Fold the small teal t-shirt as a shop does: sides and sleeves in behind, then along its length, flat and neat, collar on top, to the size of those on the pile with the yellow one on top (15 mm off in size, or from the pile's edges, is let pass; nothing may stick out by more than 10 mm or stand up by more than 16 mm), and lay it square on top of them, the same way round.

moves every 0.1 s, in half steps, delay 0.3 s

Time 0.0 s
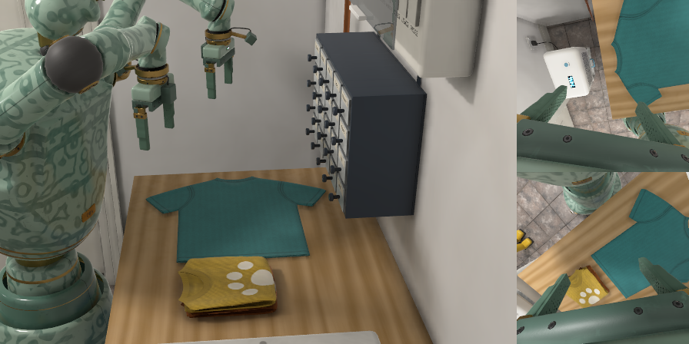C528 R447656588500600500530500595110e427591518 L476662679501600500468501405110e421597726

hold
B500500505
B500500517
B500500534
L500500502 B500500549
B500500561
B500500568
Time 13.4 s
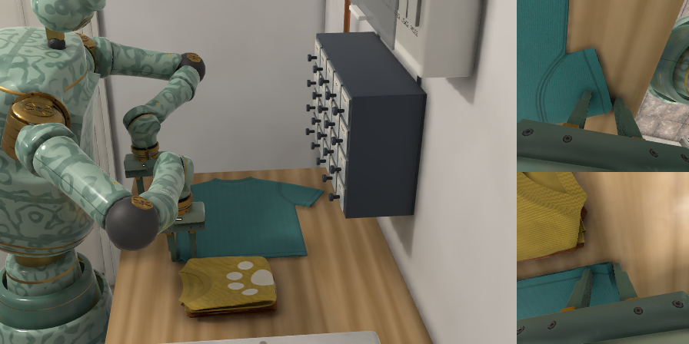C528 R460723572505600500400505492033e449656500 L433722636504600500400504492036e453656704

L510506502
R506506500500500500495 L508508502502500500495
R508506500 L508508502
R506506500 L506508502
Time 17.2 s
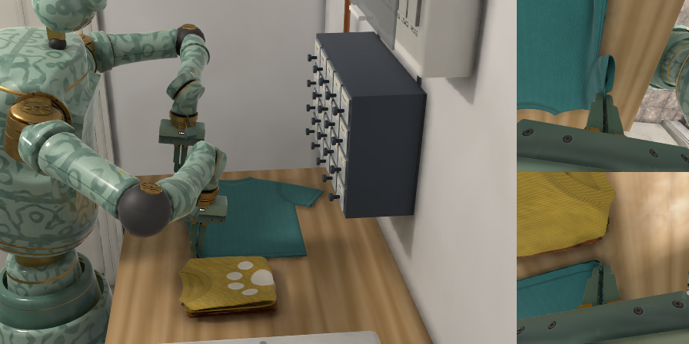C528 R467717573485599499401485492004e454651504 L453700638485599499401485492003e453637710

R510496502500500510500 L546492502498500510500
R508498500500500510500 L546496502500500510500
R508498500498500510500 L544498504500500510500
R510496502498500510500 L544502504500500508500
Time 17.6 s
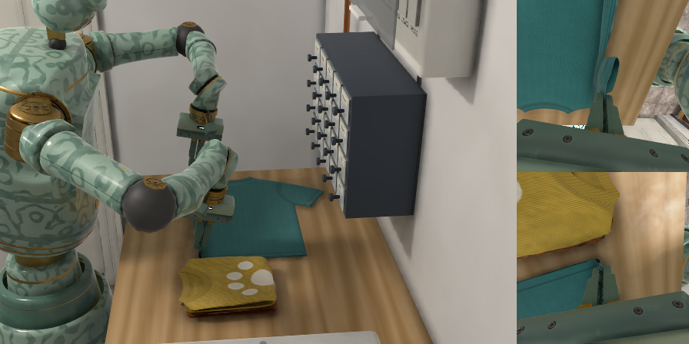C528 R469716573478598498403478492004e455650506 L461697639478598498403478493003e454636709

R510498502500500510500 L544506504498500508500
R510500500500500510500 L544512504498500510500
R508500500498500510500 L542514502500500510500
R508500502498500510500 L540518502500500508500
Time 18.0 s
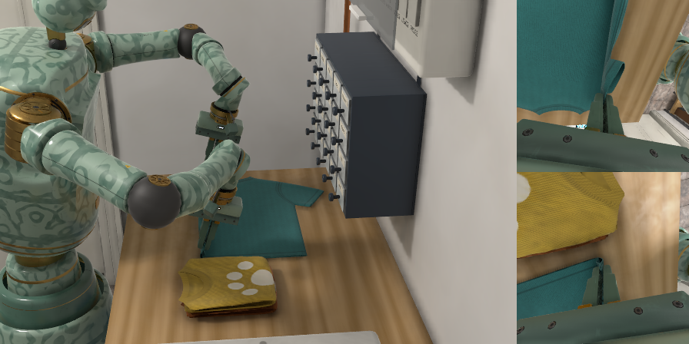C528 R471715573471596498405471492004e457650508 L471697640471596498405471493003e455637705

R508502502498500508500 L538520502498500508500
R508502502500500508500 L536524502498498508500
R510502500500500508500 L532526503500500508500
R508502500498500508500 L530528503500500508500
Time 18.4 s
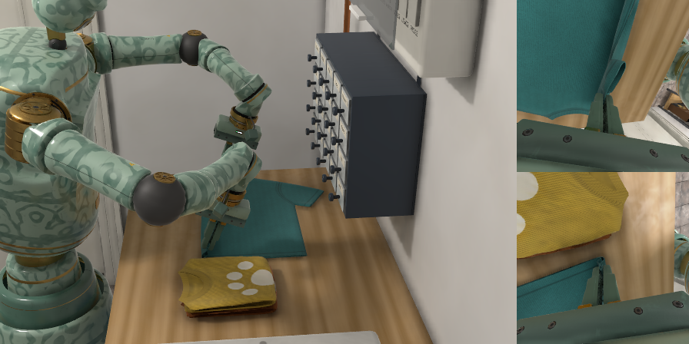C528 R473716573464593497407464493004e459650511 L480701640464593497407464493003e458639700

R506504502498500508500 L526528503500500508500
R506504502500500508500 L524528503500500506500
R506504500500500508500 L520530501500500506500
R504504500498500508500 L516530501500500506500
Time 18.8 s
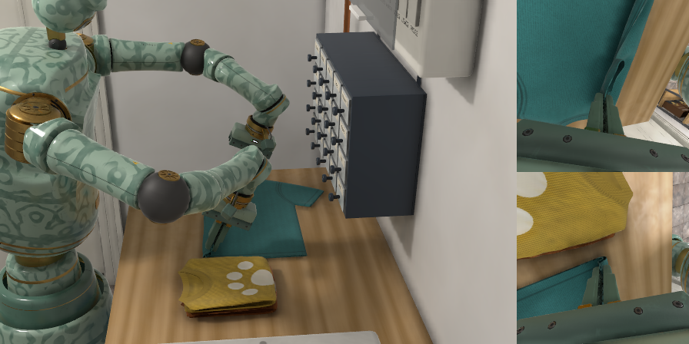C528 R475716573458591496409458493004e460651513 L487707641458590497410457493003e459644693

R504504500498500506500 L514530501498500506500
R504504500500500506500 L512528501498500506500
R502504500500500506500 L508524500500500506500
L504514500
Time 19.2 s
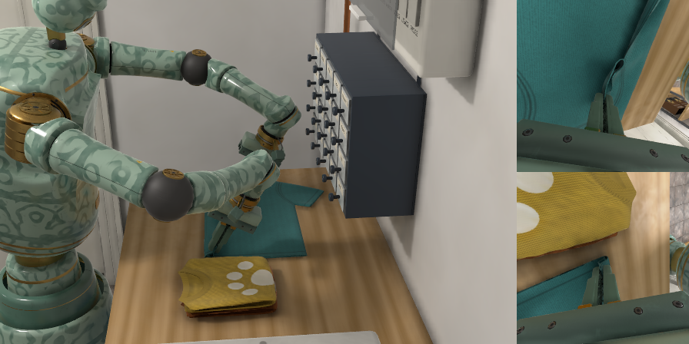C528 R476717573453588496412453493004e462651516 L491713641453588496412453493003e460648686

R500500500 L500506500
hold
hold
hold
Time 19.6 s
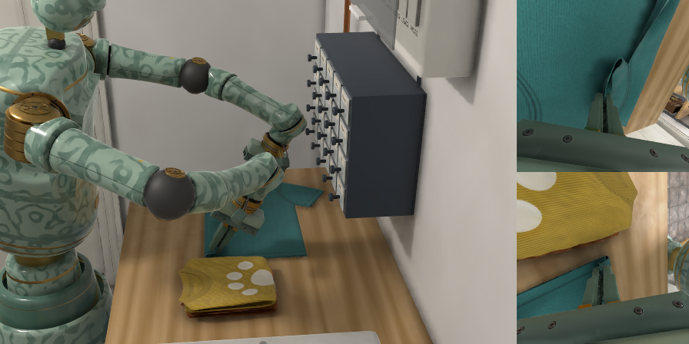C528 R476718573450587496414450493004e462652518 L493717641450587496414450493003e461652679

hold
R500500500 L496496500
L490490500
L488486499
R496498500 L486486499
L486490499
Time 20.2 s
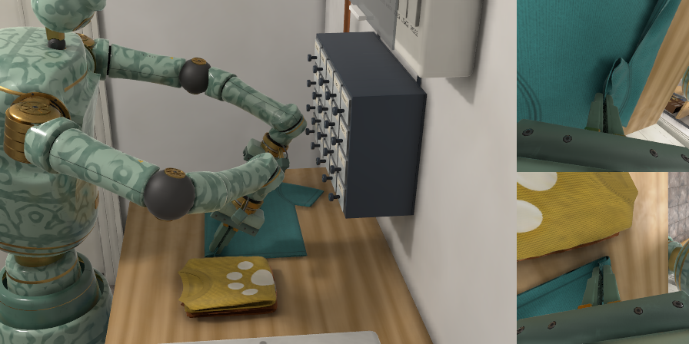C528 R476718573450587496414450493004e462652518 L493717641450587496414450493003e461652680

L488498501
R498500500 L490504498
L492508498
R496498498 L494510500
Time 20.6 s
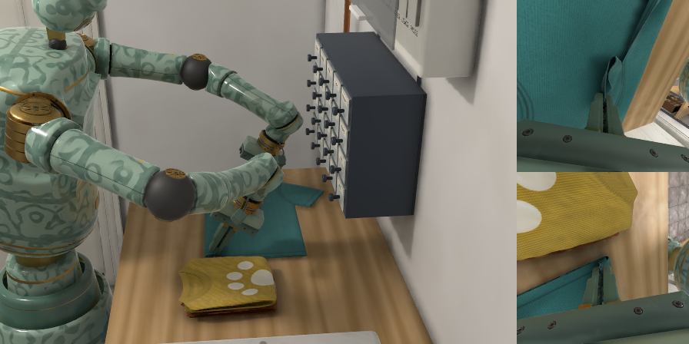C528 R476718573450587496414450493004e462652518 L490715641450587496414450493003e460651684

L496512500
R498500500 L498508500
hold
hold
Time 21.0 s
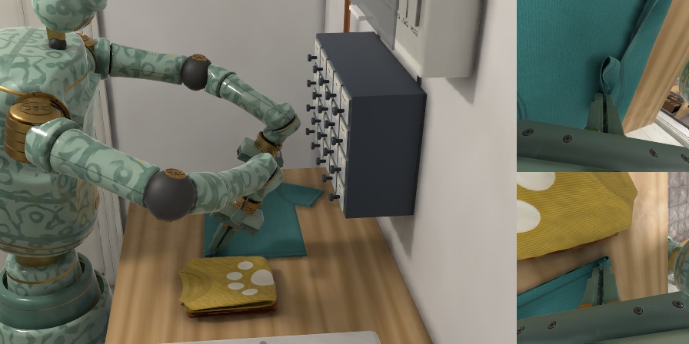C528 R476718573450587496414450493004e462652517 L489717641450587496414450493003e460652684

hold
hold
hold
L498498500
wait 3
L496484500500500496500
L492470500500500492500
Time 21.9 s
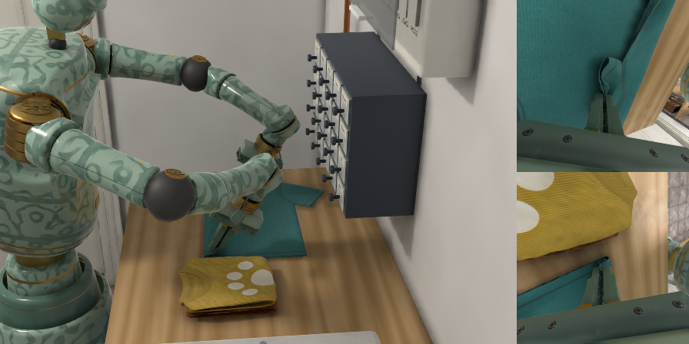C528 R476718573450587496414450493004e462652518 L489717641450587496414450493003e460652684

L488456501502500490500
R498498500 L482452499501500488500
L472450497501500488500
L462450498499500488500
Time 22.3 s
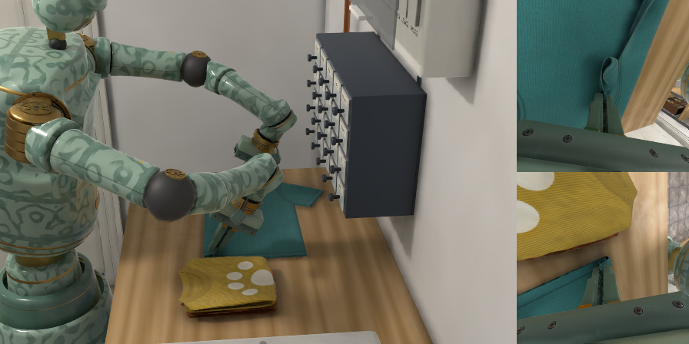C528 R476718573450587496414450493004e462652518 L488713641454589496412454493003e460650688

L456454498499500488500
L452460496499500488500
L452470496502500490500
L456478496502500492500
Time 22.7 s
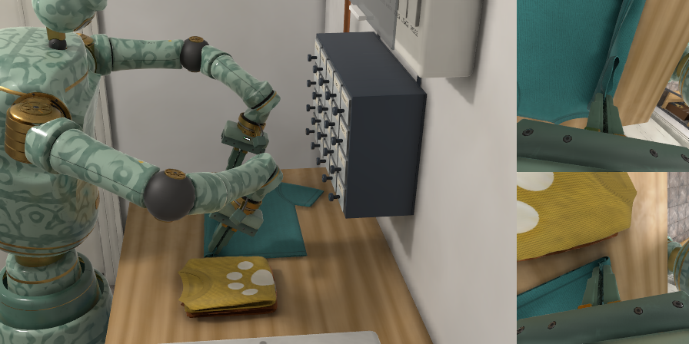C528 R476718573450587496414450493004e462652518 L482703640463593497407463493003e458643697

L466486498500500496500
L480492499
L498500500500500502500
L512506501500500504500
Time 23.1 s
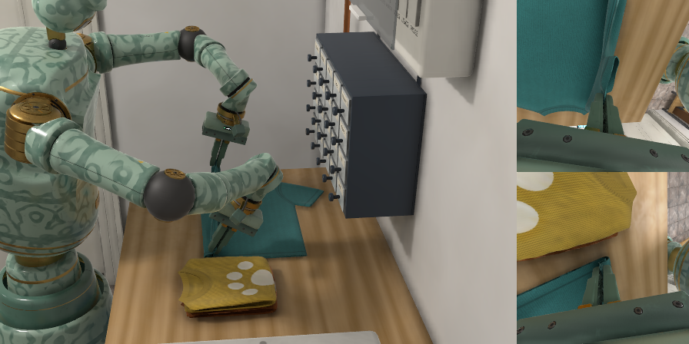C528 R476718573450587496414450493004e462652518 L472697639470595498405470493003e456638704

L524512501500500506500
L534516502500500508500
L538522502498500510500
L536528502499500512500
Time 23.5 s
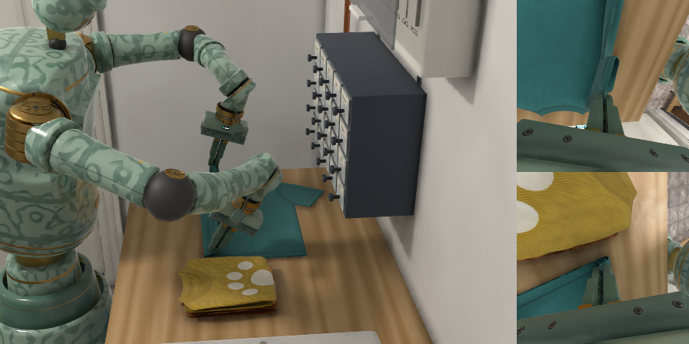C528 R476718573450587496414450493004e462652518 L473698640468595497405468492003e456637704

L534534502499500512500
L532536503499500512500
L528536503500500510500
L522536501500500508500
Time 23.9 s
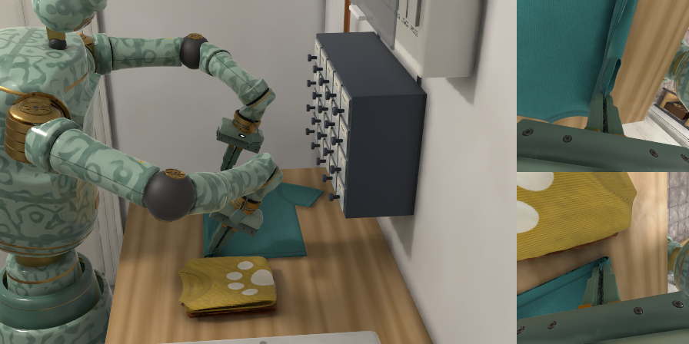C528 R476718573450587496414450493004e462652518 L481703640460592497409460493003e458641698

L516536501500500508500
L512534501500500508500
L508530500
L504526500500500502500
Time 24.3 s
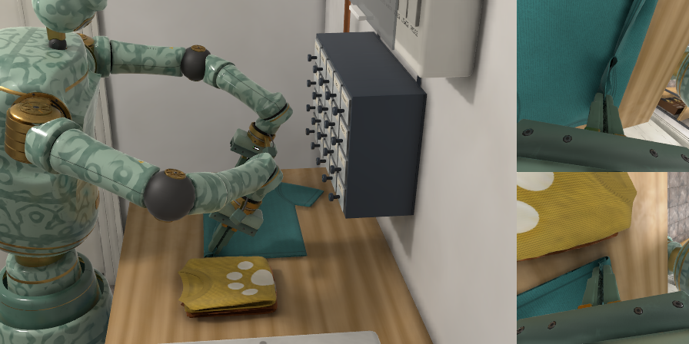C528 R476718573450587496414450493004e462652518 L486711641453588496412453493003e460647691

L502514500
L500504500
hold
hold
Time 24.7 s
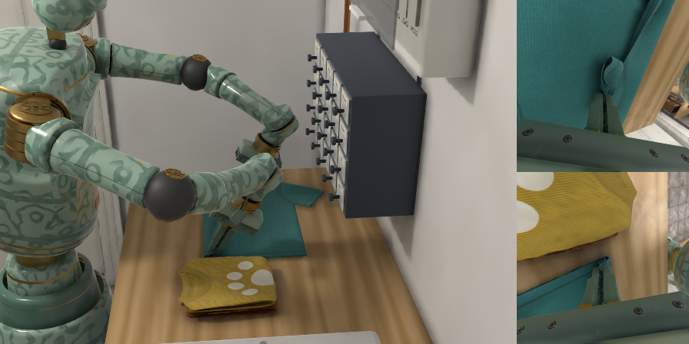C528 R476718573450587496414450493004e462652518 L488718641450586496414450493003e460652685

hold
L502498502
R500498500 L508498502
R502498500 L510498500
R502500500500500500505 L508498500500500500510
R502498500 L506498500500500500506
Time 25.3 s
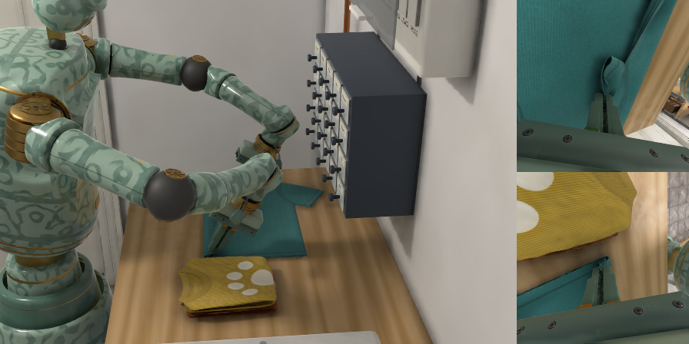C528 R476718573450587496414450493004e462652518 L489718641450586496414450493003e460652684

R504496500500500500510 L506496502500500500509
R504494502 L506496500
R504496502500500500509 L506494500500500498510
R504496500 L504494500
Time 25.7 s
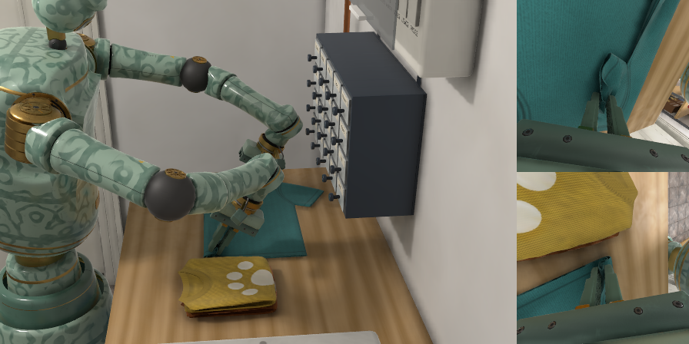C528 R476718573450587496414450493008e462652518 L491717641450586496414450493008e460652682

R504494500500500500509 L504496502500500500510
R504494500 L504496500
R504496500500500500509 L504496500500500500509
R502496500 L504496500
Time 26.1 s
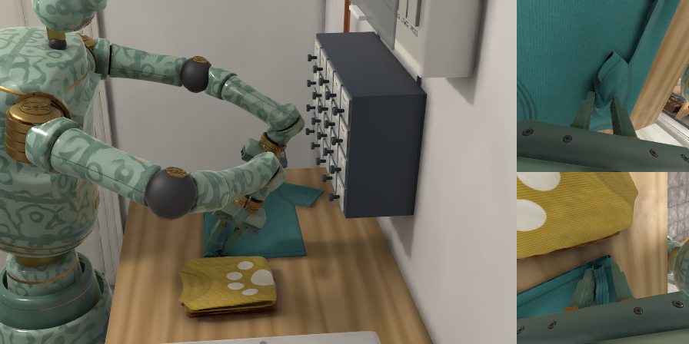C528 R478717573450586496414450493036e463651519 L492716641450587496414450493036e460652681

R502494502 L504496500
L502496500
hold
hold
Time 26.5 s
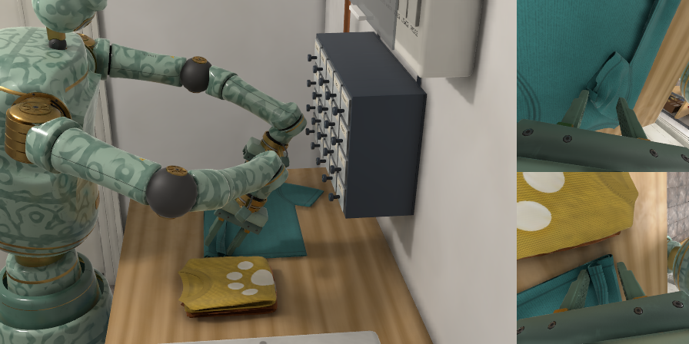C528 R478717573450586496414450493045e463651519 L493716641450587496414450493045e461652680

hold
hold
hold
R498498500
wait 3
R506500500500500490500 L506500502500500492500
R514500501501500482500 L514500501501500484500
R518500501501500480500 L518500501501500482500
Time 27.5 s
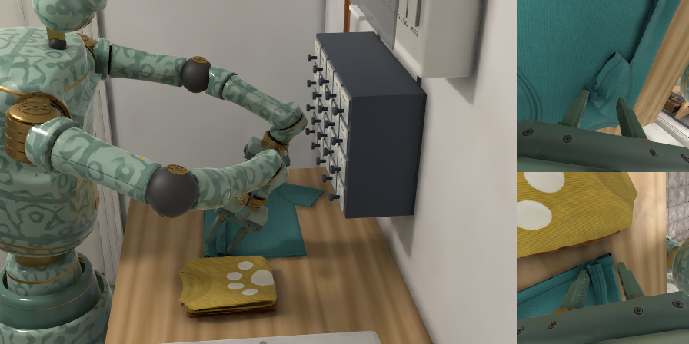C528 R479716574450586496414450493045e463651519 L493716641450587496414450493045e461651680

R518502501501500480500 L518500499501500482500
R518502501501500478500 L518502501501500480500
R516502501501500478500 L518502501501500480500
R516502501503500478500 L518502501501500480500
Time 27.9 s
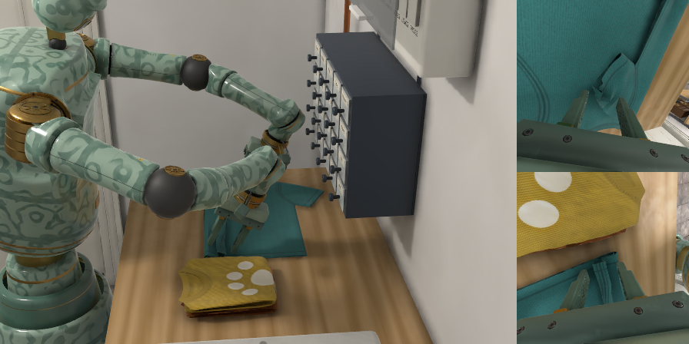C528 R481716574459591497409458493045e462651517 L496716641458591497410458493045e461651682

R518502501503500480500 L518500501501500480500
R518502501501500480500 L518500501501500482500
R518502501501500480500 L518502503501500482500
R518500501501500484500 L518502501501500484500
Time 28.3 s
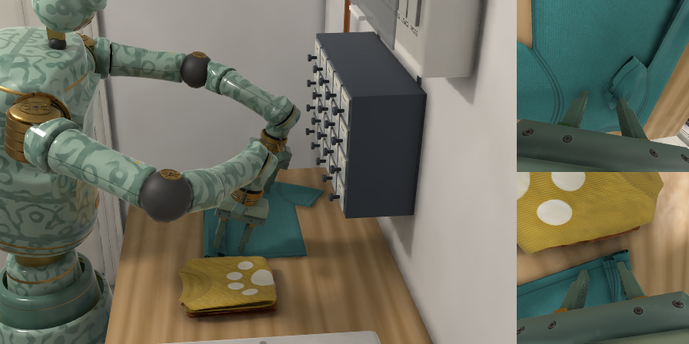C528 R486717574475597498403475492045e460651514 L500717642473596498404473492045e460650687

R520500501500500490500 L518500501499500488500
R520502501500500494500 L520500501500500492500
R520502501500500494500 L520500503502500492500
R520502501502500494500 L520500501502502492500
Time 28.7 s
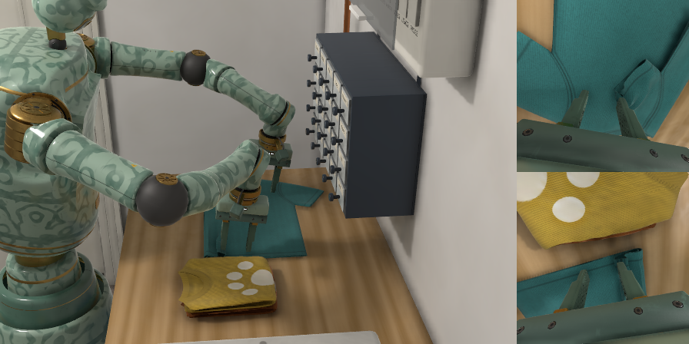C528 R489717574486599499401486492045e459652513 L504717642483599499402483492045e460650689

R518500501502500494500 L518498499500502492500
R518500501500500494500 L518500501500500492500
R518500501500500494500 L518500501500500492500
R512500501 L512500501500500494500
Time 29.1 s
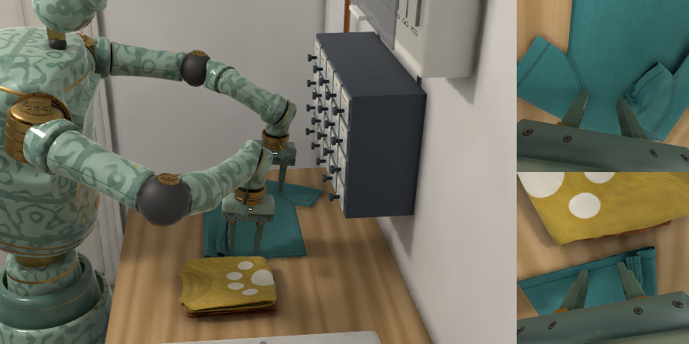C528 R494718575491600499401491492045e460652514 L508717642489599499401489492045e460650688

hold
hold
hold
R498498500 L500496500
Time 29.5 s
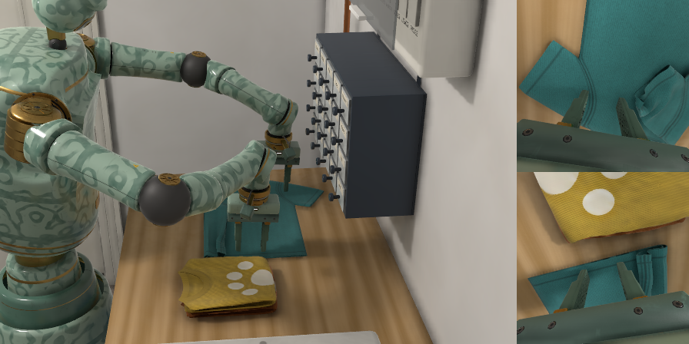C528 R497718575494600499400494492045e460653515 L512718643494600499400494492045e460650688

Re502506496 Le504498504
R498496500500500498500e504510494 L498496498e508502510
Re508514492 Le511508516
R500496500e512514491 Le513512517
Re514516491 Le515514519
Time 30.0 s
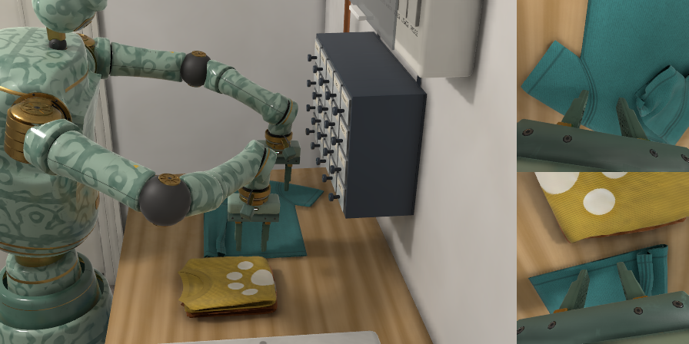C528 R497718575494600500400494492045e461654514 L512717643495600499400495493045e460650689

Re514516491 Le515516519
Re516518491 Le515516517
Re516518491 L498498502e515516517
R500500500e516518493 Le515516515
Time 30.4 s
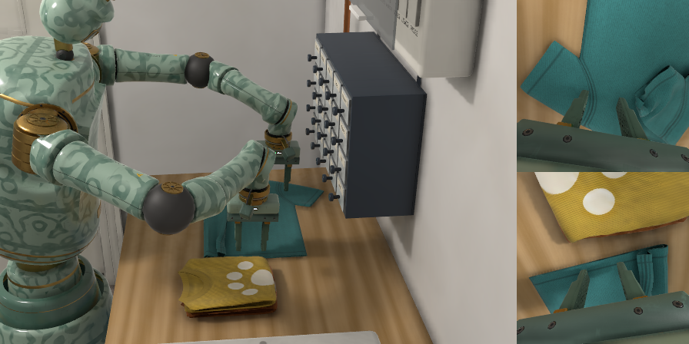C528 R497718575495600500400495492045e463656512 L512717643495600499400495492045e463653691

Re514516493 L500500500e513516511
Re512514495 L500500500e512514507
Re508510498 Le508510506
R498500500 L498500500
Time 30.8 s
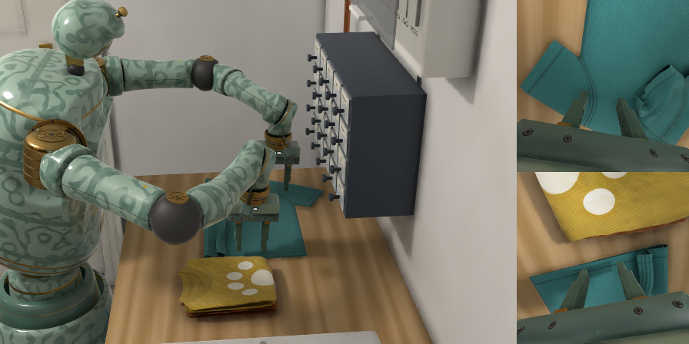C528 R497718575495600499400495492045e466660510 L512717643495600499400495493045e466656695

hold
hold
hold
hold
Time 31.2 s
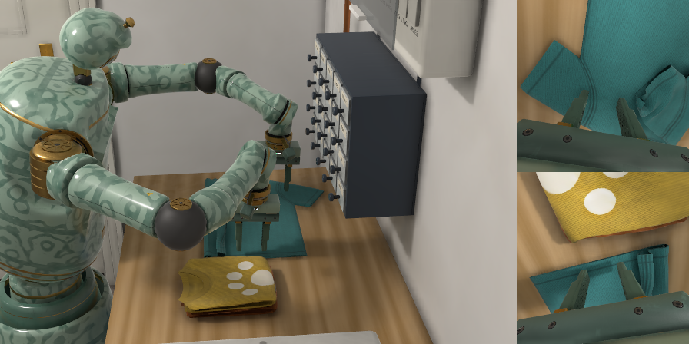C528 R497718575495600499400495492045e467662510 L512717643495600499400495493045e467658697

hold
R512496501 L512496499498500500500
R526494503500500500497 L526492501494498498500
R536492504 L536492500492498498500
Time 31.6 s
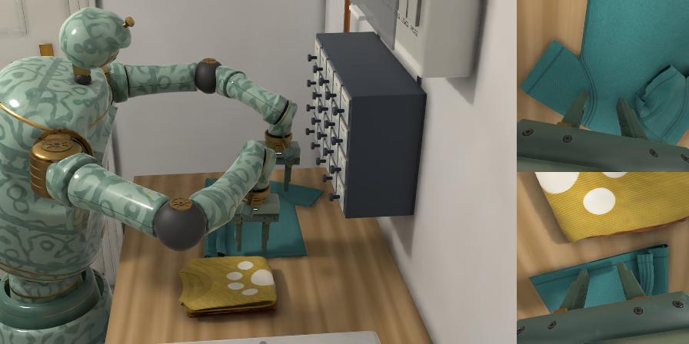C528 R497718575495600499400495492045e467663510 L512717643495600499400495493045e467658697

R540492504 L540492500490500498497
R542492502 L542492498488500499497
R542494502500500500497 L544492500488500497500
R542494504 L542494498486500497500
